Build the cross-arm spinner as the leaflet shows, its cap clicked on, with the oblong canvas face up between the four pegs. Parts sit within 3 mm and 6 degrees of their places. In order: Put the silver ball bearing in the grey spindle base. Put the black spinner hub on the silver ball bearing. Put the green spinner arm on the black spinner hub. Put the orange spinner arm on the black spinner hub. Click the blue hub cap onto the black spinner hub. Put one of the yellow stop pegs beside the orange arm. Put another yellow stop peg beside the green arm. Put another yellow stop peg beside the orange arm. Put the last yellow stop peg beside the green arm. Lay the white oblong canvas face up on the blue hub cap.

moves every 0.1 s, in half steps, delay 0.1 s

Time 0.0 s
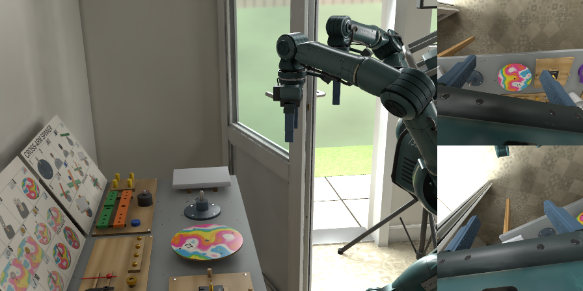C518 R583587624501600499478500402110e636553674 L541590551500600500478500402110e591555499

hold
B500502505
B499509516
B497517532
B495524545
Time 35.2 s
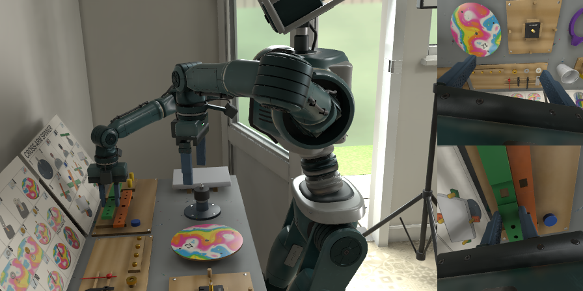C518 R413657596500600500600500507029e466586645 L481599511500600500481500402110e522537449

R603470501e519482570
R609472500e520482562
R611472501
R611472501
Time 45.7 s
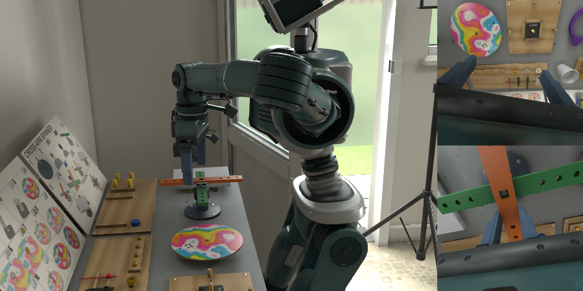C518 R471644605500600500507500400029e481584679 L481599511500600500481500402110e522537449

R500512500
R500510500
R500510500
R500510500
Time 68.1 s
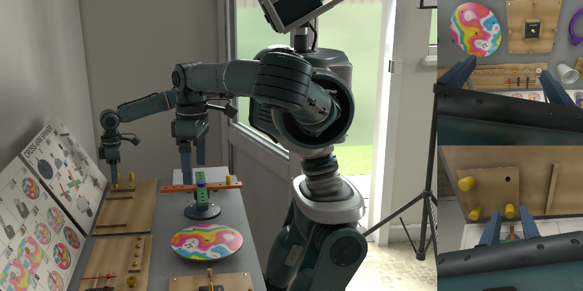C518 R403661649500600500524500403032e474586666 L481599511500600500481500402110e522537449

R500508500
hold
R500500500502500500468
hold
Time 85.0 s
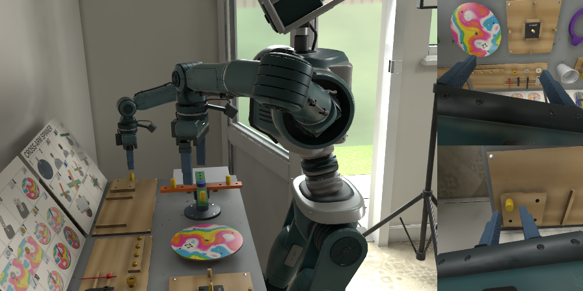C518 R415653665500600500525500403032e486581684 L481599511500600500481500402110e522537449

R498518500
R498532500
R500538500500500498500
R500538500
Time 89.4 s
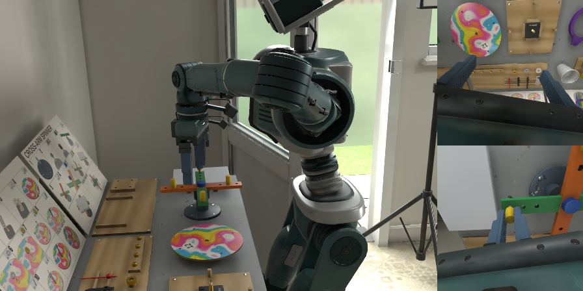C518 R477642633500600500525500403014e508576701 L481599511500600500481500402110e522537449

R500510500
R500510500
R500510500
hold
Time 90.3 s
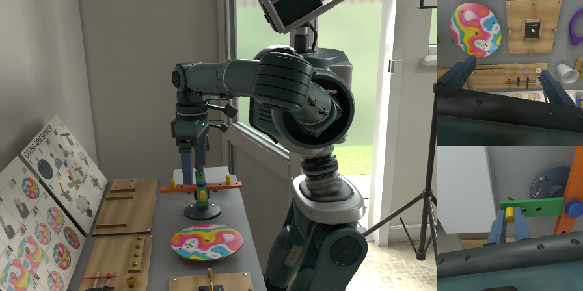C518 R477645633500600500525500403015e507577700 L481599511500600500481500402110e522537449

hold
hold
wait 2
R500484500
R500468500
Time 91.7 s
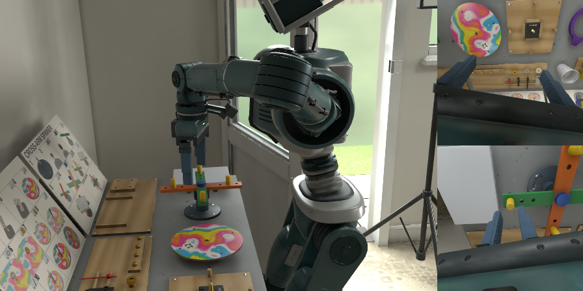C518 R477634633500600500525500403027e508574701 L481599511500600500481500402110e522537449

hold
B497504496
B493510490
B488517482
B483522476
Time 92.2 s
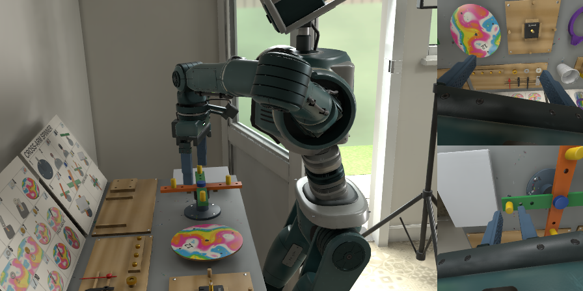C518 R480634632500600500523500403027e511574700 L482599510500600500479499402110e522537448

B479528471
B476532467
B475534465
B475535464
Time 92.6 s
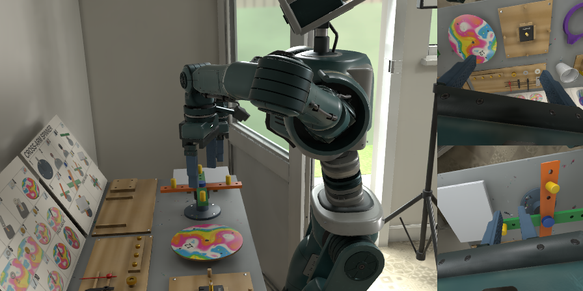C518 R496634626500600500514500401027e531574692 L486599505500600500470500405110e521537440

B476534464
B477531466
B480528471
B483523476
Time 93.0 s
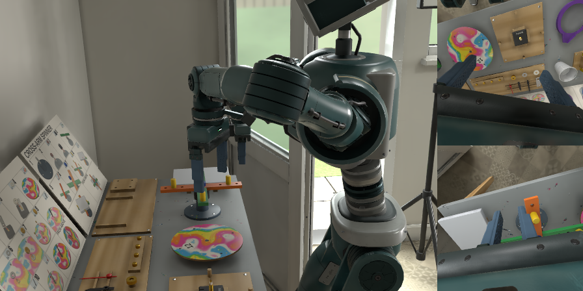C518 R513634619500600500503500400027e556574680 L491599499500600500460500408110e518537431

B487517482
B492510489
hold
hold
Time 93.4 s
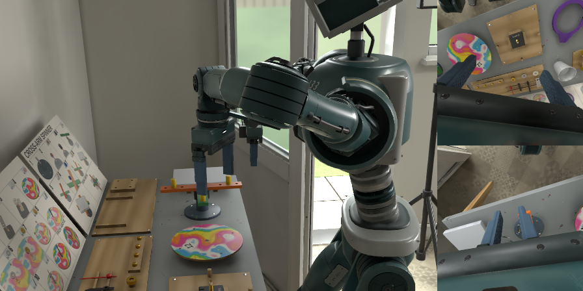C518 R520634614500600500498500400027e568574672 L493599496500600500456500410110e516537426

hold
hold
hold
R489508518511492508500
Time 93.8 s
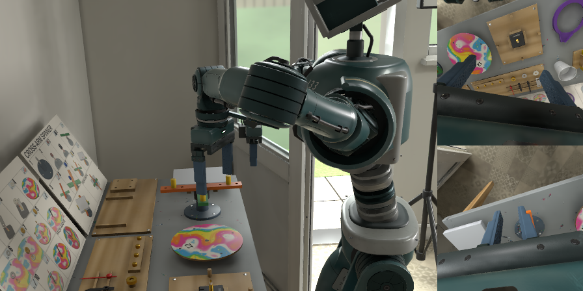C518 R520634615500600500498500400027e568574672 L492599496500600500456500410110e516537426

R476516536520484515500
R470518544525482518500
R470518546527482519504
R474520546527480519500
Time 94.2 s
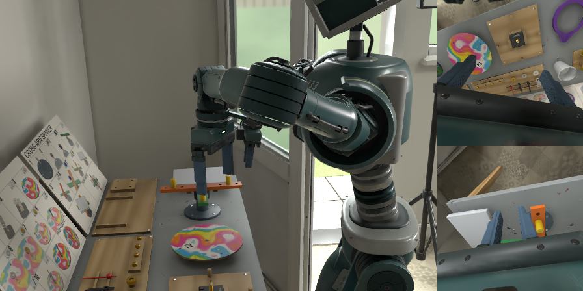C518 R515637622488598514509515401027e569574672 L492599496500600500456500410110e516537426

R476522545525480518500
R481526541525482518500
R483526542527482521500 L499500504
R487524540527480521500 L500504522500502500500
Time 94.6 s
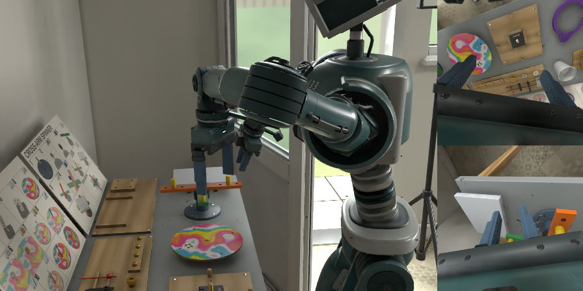C518 R510643632472591529519535408031e571576673 L492599496500600500456500410110e516537426

R493522539527480519500 L503508545502506500500
R500520536525482518500 L504510572502508502500
R505516533525482520500 L503514588502508502500e448460582
R509512530527480521500 L504516598502510502500e445462596
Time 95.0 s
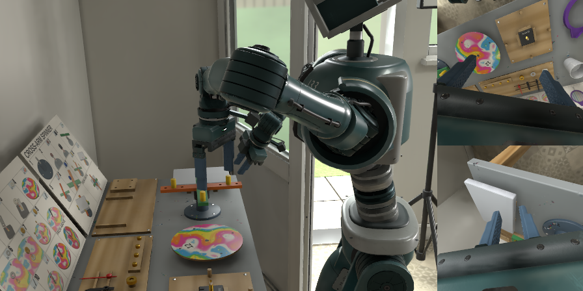C518 R509647640454579541525556421031e577577673 L493601508499600500452500412110e510532433

R509510530527480519500 L505516602502510502500e449472601
R510504526525482518500 L505516602504510503500e454482602
R510500524525482520500 L503516602504512501500e461490601
R509500522527480521500 L503514602504512501500e469496602
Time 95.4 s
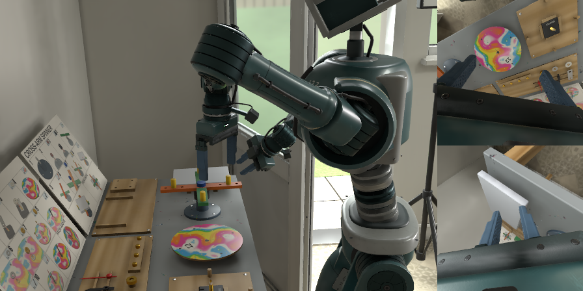C518 R511649646437562547526573437031e583577673 L493604530497600501445499416110e498526455

R507502521527480519500 L503516602504510503500
R505504521525482518500 L503516602504510503500
R501508520527482519500 L503514604504512503500
R497514518527480519500 L503516604504512503500e493512600
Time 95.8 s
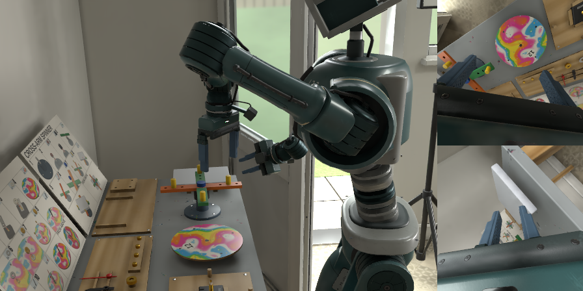C518 R513650651423543547522587457031e586577673 L494608552496600503438500421110e492526478

R495518515525480518500 L503516602502510502500
R496518513525480520500 L503516600502510502500
R496522512527480521500 L502514596503510505500
R495528507527482519500 L500512583503510505500
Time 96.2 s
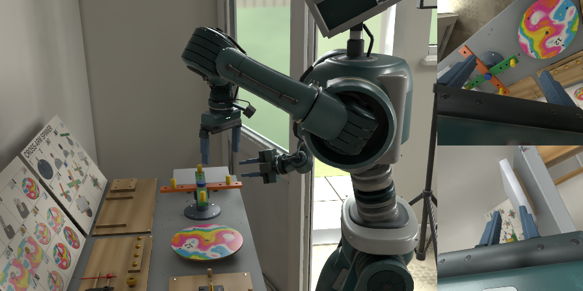C518 R512654654411522540514597478031e584581672 L495611574495600504432500426110e491531499

R495534503525482518500 L500510571502508502500
R498534500522484516500 L499508553502506500500
R498530498518486513500e470538487 L502506539
R498518498511492508500 L501502520502502502500
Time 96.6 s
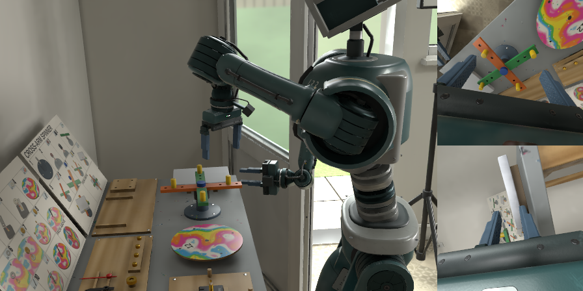C518 R511661654404502529501600498031e577593669 L495613589495600506428500430110e493537514

hold
hold
hold
R500500500
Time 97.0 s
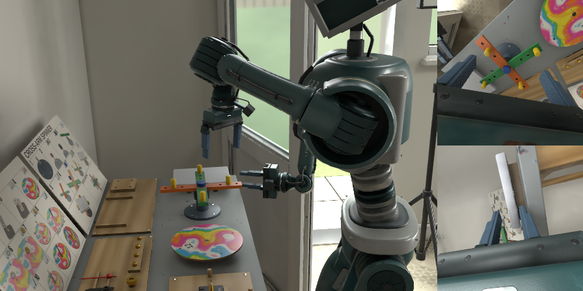C518 R511662654404500528500600500031e576594669 L495613590494600506428500431110e494537515

hold
R492500497
R481498491
R469498489
R463498492
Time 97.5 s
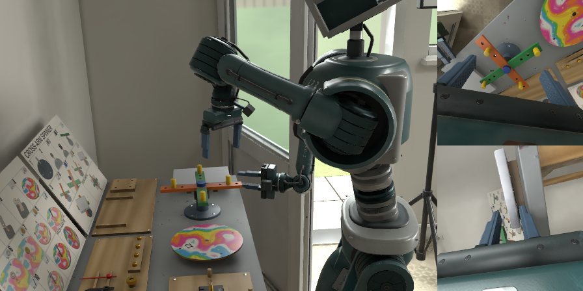C518 R508662653404500528500600500031e575594668 L495613590494600506428500431110e494537515

R462498498502500498500
R460498497
R464498498
R470500497
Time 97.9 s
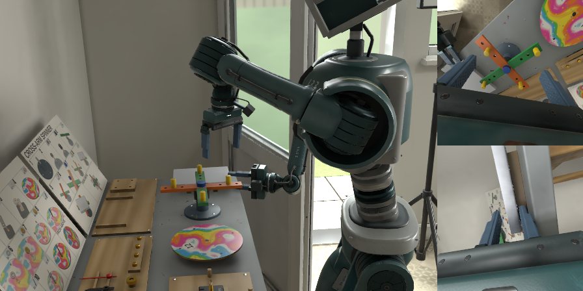C518 R500662652404500528500600501031e572595668 L495613590494600506428500431110e494537515

R480500499
hold
hold
R500500500500500500469
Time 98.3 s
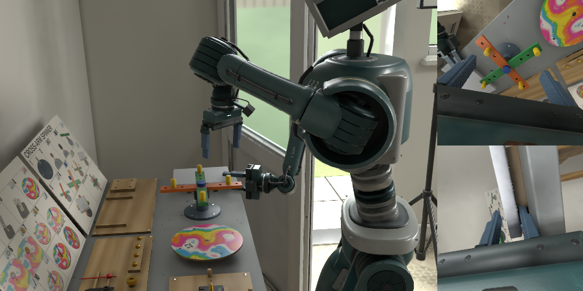C518 R496662652404500528500600501031e570596667 L495613590494600506428500431110e494537515

hold
hold
hold
hold
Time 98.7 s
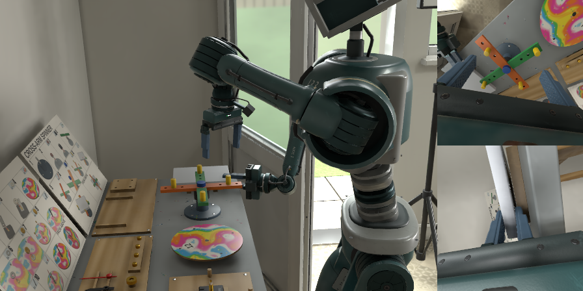C518 R496662652404500528501600501019e570596667 L495613590494600506428500431110e494537515

hold
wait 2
R502474500
R502446500
R500420498
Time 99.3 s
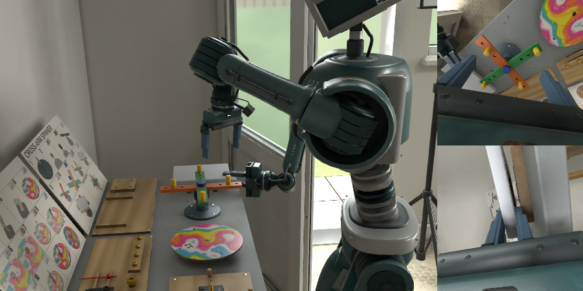C518 R497658652404501528501600500018e571594668 L495613590494600506428500431110e494537515

R500404498500498502500
R503402496500492502500
R503410494500486502500
R504438490501476504500
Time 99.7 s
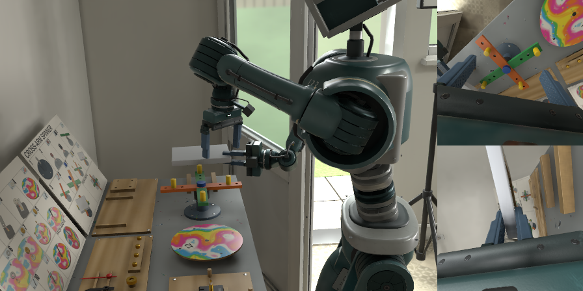C518 R497638651403501524501600500018e581581672 L495613590494600506428500431110e494537515

R504470487502466502500
R504488487500462502500
R504492488500462502500
R502494488502462500500
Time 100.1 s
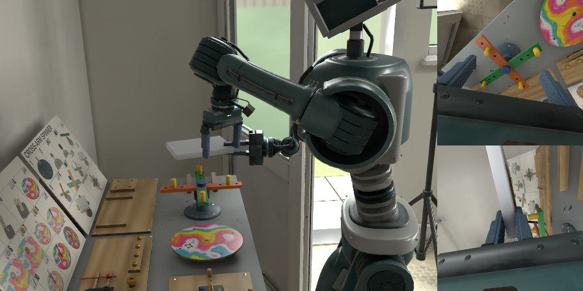C518 R498632648400500499500600500018e591572673 L495613590494600506428500431110e494537515

R500496488502464500500
R500498488500464500500
R498498488500462500500
R498498486500462500500
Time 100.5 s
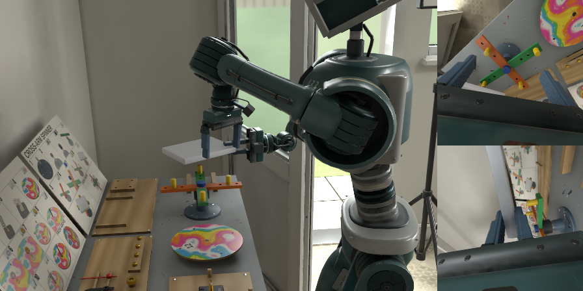C518 R498631646404501471500600500018e593570673 L495613590494600506428500431110e494537515

R497500483500462500500
R493498481500462502500
R491498480500464502500
R489498480500464502500
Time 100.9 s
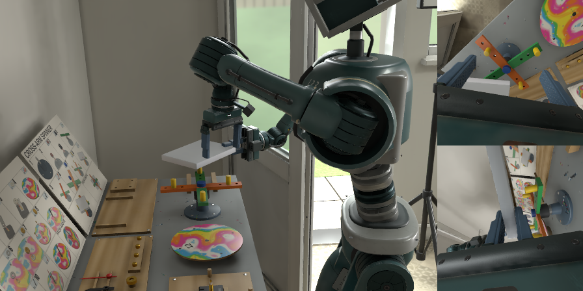C518 R497631642417500445500600500018e590572673 L495613590494600506428500431110e494537515

R488500478500462500500
R484500475500462500500e451518502
R484500473500464502500 Le504494501
R483498471500464502500
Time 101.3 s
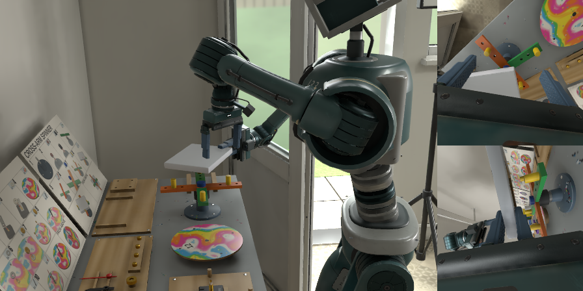C518 R494631637436500423500600500018e582576673 L495613590494600506428500431110e494537515

R483502467500462500500
R480502462500462500500
R478506460500464500500e421510485
R482510464500470500500e420504482
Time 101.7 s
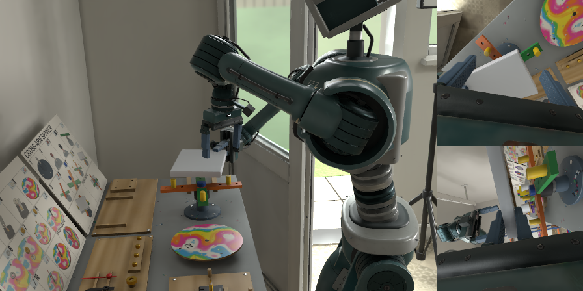C518 R490632629460500408500600500018e568580672 L495613590494600506428500431110e494536515

R484512473500478502500e436504481
R492510485500488502500e465508488
R499504496500496500500
hold
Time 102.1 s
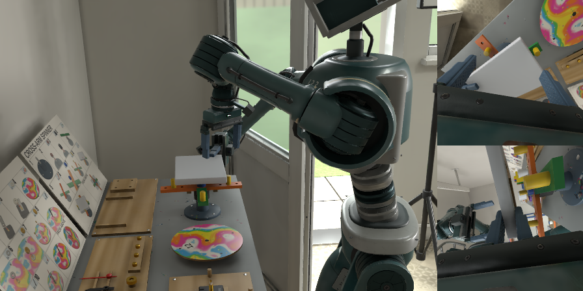C518 R487634625474500404500600500018e555581668 L495613590494600506428500431110e494536515

hold
hold
R500504500
R500508500
R500510500
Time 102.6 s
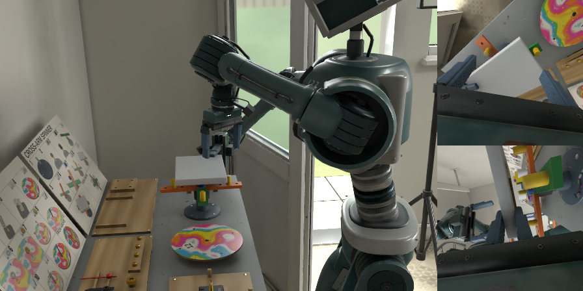C518 R488634625474500404500600501018e555581668 L495613590494600506428500431110e494536515

R500510500
R500510500500500498500
R500510500
R500510500
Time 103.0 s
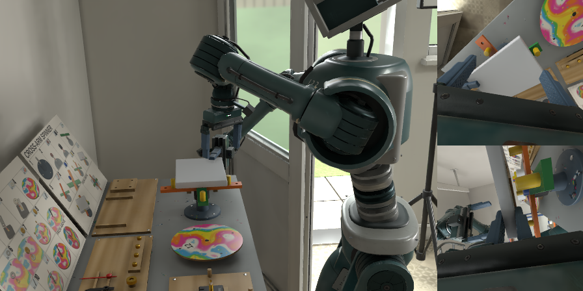C518 R488636625474501404500600500018e554582667 L495613590494600506428500431110e494536515

R500510500
R500510500
R500510500
R500510500
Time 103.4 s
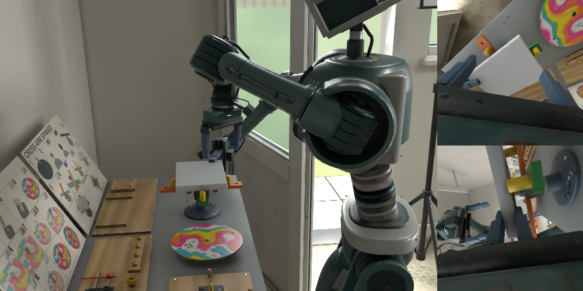C518 R488639625474501404501600501018e553584667 L495613590494600506428500431110e494536515

R500510500
R500510500
R500510500
R500508500
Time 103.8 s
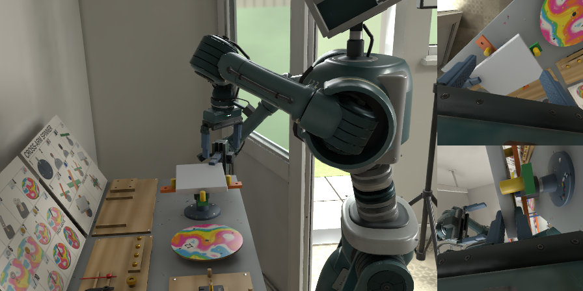C518 R488641625474501404501600501018e552585666 L495613590494600506428500431110e494536515

R498508500
R498510500
R500510500
R502510500
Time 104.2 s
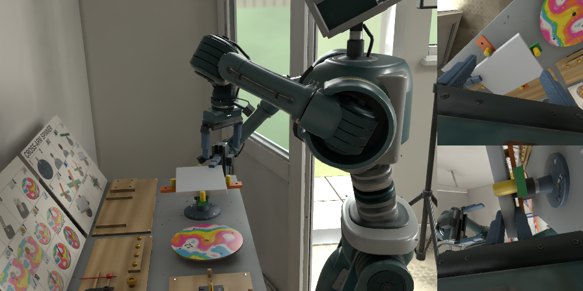C518 R487643625474501404501600501018e551587665 L495613590494600506428500431110e494536515

R500510500
hold
hold
hold
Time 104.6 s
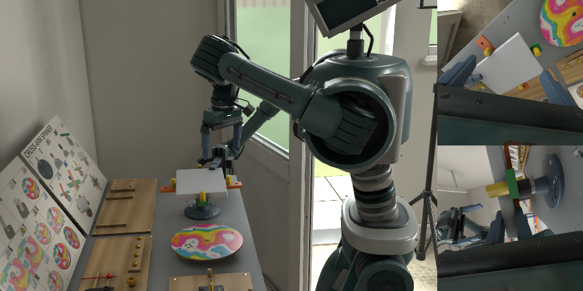C518 R487645625474500404501600500018e550588664 L495613590494600506428500431110e494536515

R500500500500500500515
hold
hold
hold
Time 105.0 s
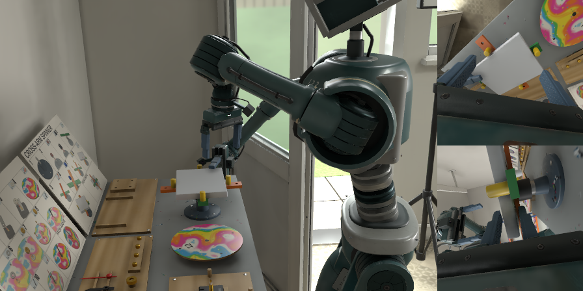C518 R487645625474500404501600500033e550588664 L495613590494600506428500431110e494536515

hold
hold
R508500524
R517500545
R532502552
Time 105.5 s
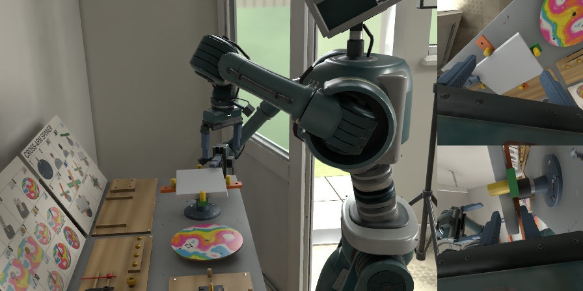C518 R489645628474501404501600500033e550588664 L495613590494600506428500431110e494536515

R545502546
R559500534
R565500523
R554500515
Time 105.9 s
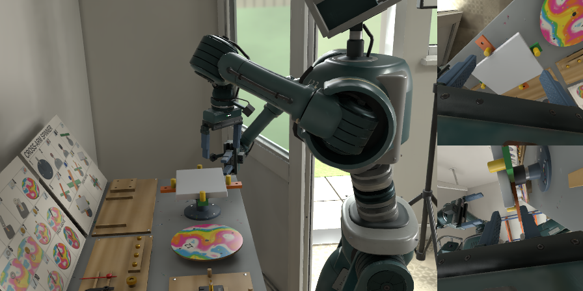C518 R499645637474501404501600500033e555588666 L495613590494600506428500431110e494536515

R539500511
R521500506
hold
hold
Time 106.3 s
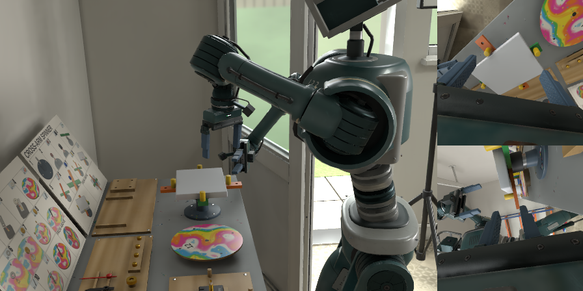C518 R506645639474501404501600500033e561586669 L495613590494600506428500431110e494536515

hold
hold
hold
R498500500
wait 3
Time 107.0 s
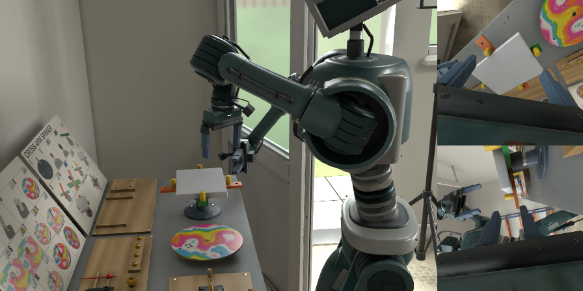C518 R506645639474500403501600500033e561586669 L495613590494600506428500431110e494536515

hold
hold
hold
hold
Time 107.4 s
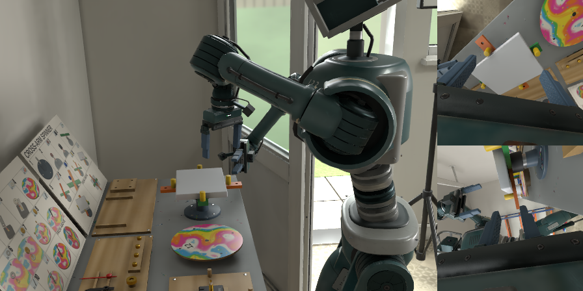C518 R506645639474500403501600500033e561586669 L495613590494600506428500431110e494536515

hold
hold
hold
hold
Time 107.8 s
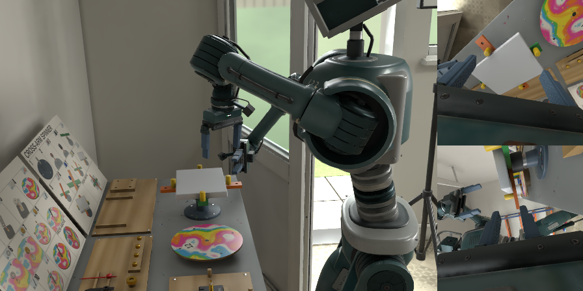C518 R506645639474500403501600500033e561586669 L495613590494600506428500431110e494536515

done
